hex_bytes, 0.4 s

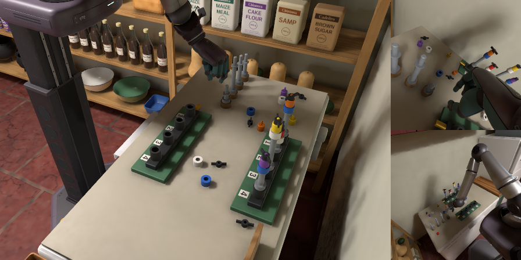R 64 592 928, 3 100 -1, 90 -3 -44, 11, tips 15 29 124, 15 66 125, 6 43 74, -10 40 66, -21 39 59. Base. Camera 739, 0 66 75, 100 0 0

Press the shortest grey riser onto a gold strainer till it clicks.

94C89C943800800800E29800800800800800800800800800800800800800800800800800800
